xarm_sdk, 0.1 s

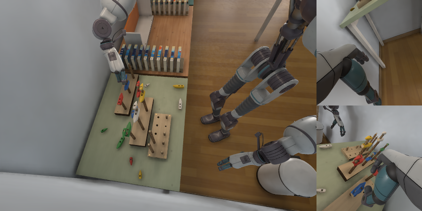R 711 -167 951, 3 7 -100, -4 100 7, 28, tips 24 24 133, 25 92 135, 9 54 93. L 250 382 653, 0 0 -100, -100 0 0, 119, tips 21 14 152, 30 -130 154, 6 -130 154. Base. Camera 618 405 1627, -6 -46 -89, -96 27 -8
right.set_servo_cartesian([710.7, -167.3, 951.0, 176.1, 2.0, -177.9])
right.set_gripper_position(201)
right.move_thumb(24.1, 24.4, 133.5)
right.move_index(24.6, 91.7, 135.3)
right.move_middle(8.9, 54.0, 92.7)
left.set_servo_cartesian([249.8, 382.4, 652.5, 180.0, 0.0, -90.0])
left.set_gripper_position(850)
left.move_thumb(21.4, 13.6, 151.9)
left.move_index(29.9, -129.6, 153.6)
left.move_middle(5.8, -130.2, 154.5)
base.move(0.0, 0.0, 0.0)

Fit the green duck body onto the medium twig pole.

right.set_servo_cartesian([735.7, -103.9, 951.0, 176.2, 3.4, -177.9])
right.set_gripper_position(204)
right.move_thumb(24.1, 24.0, 133.5)
right.move_index(24.6, 91.8, 135.3)
right.move_middle(8.9, 54.1, 92.4)
left.set_servo_cartesian([249.2, 382.2, 652.4, 180.0, 0.0, -90.0])
left.move_thumb(21.4, 13.5, 151.9)
left.move_index(30.0, -129.5, 153.6)
left.move_middle(5.8, -130.1, 154.5)
base.move(-0.1, 0.1, 0.0)
